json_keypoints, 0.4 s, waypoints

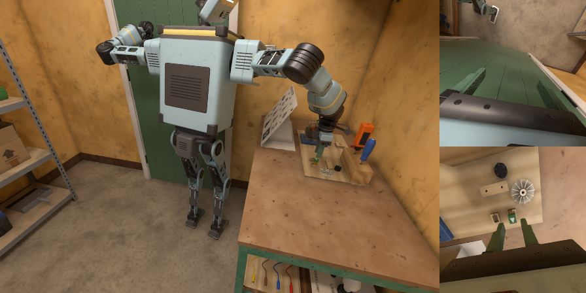R -9 -627 90, 1 0 -100, -98 -21 -1, 34. L 191 516 368, 1 0 -100, -26 96 0, 110. Base. Camera -931 -560 602, 77 37 -52, 45 -90 1
{"right": {"points": [-9.4, -627.0, 209.9, 17.5, -621.4, 90.1, -35.0, -632.6, 89.8]}, "left": {"points": [189.7, 515.4, 488.1, 173.9, 578.3, 368.0, 208.1, 452.9, 368.2]}, "base": [0.0, 0.0, 0.000]}

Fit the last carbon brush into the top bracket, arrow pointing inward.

{"right": {"points": [-9.0, -629.1, 177.3, 18.1, -623.8, 57.5, -34.6, -634.3, 57.1]}, "left": {"points": [190.1, 515.0, 488.1, 174.3, 578.0, 368.1, 208.5, 452.6, 368.2]}, "base": [-0.1, 0.0, 0.000]}
